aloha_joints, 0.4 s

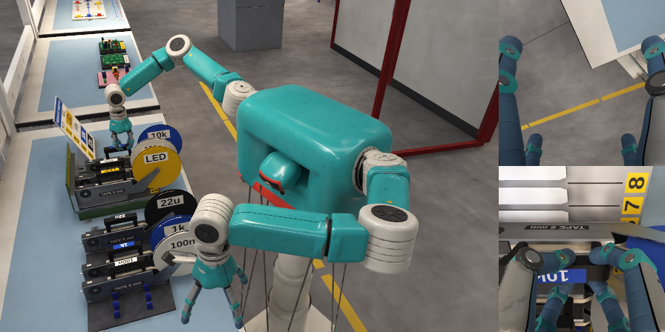R joints 90 109 -123 87 -66 60 49, 298 -669 1021, 1 2 -100, -41 91 2, 22, tips 0 -17 122, 18 0 122, 0 18 122, -17 0 123. L joints 97 56 -81 89 -74 90 -38, 500 222 1171, 0 0 -100, 0 -100 0, 126, tips 0 73 123, 73 0 123, 0 -73 123, -73 0 123. Torso joints 556. Base. Camera 785 644 1848, -54 -62 -57, -77 64 2
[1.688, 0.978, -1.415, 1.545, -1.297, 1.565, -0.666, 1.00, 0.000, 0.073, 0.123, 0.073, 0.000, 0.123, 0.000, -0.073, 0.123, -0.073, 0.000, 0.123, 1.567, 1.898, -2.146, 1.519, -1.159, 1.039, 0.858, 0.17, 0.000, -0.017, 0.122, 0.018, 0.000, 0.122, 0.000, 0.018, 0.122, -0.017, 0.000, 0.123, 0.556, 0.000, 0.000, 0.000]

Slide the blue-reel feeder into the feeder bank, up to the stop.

[1.689, 0.974, -1.416, 1.539, -1.297, 1.566, -0.668, 1.00, 0.000, 0.073, 0.123, 0.073, 0.000, 0.123, 0.000, -0.073, 0.123, -0.073, 0.000, 0.123, 1.525, 1.779, -2.136, 1.365, -1.060, 1.042, 0.792, 0.06, 0.000, 0.006, 0.106, -0.016, -0.001, 0.096, -0.002, -0.015, 0.097, 0.018, -0.001, 0.098, 0.556, 0.000, 0.000, 0.000]
